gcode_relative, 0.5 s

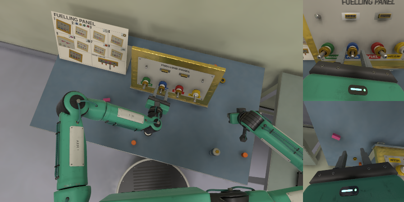R 447 -443 149, 33 -1 -95, 0 100 -1, 43. L 600 -87 182, 90 -32 -30, -38 -91 -17, 44. Base. Camera 239 -5 1324, 26 -2 -97, -8 -100 0

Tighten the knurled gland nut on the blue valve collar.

T1 G91 G1 X0.0 Y0.5 Z0.2
T2 G91 G1 X0.1 Y0.9 Z-0.5 A-47.6 B21.9 C7.7 S43.7
